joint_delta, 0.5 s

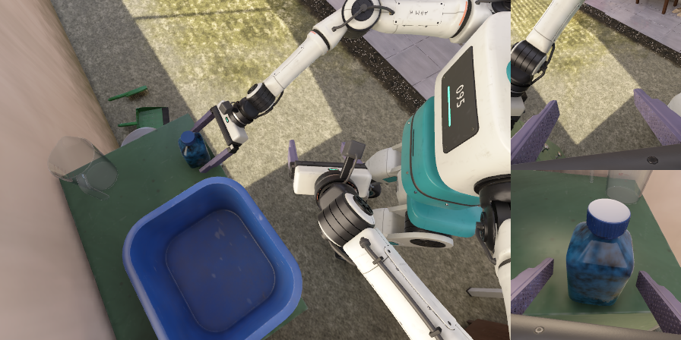R joints 90 -3 -124 52 -112 14 51, 722 110 34, 65 49 -58, 60 -80 0, 120. L joints -30 117 35 125 149 -40 126, 389 113 217, 14 -76 -64, -98 -17 0, 108. Torso joints 347. Camera 458 410 767, 10 -35 -93, -97 -23 -1

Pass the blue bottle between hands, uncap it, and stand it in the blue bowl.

R490495507485508499481460 L497500499501499502498500 T502
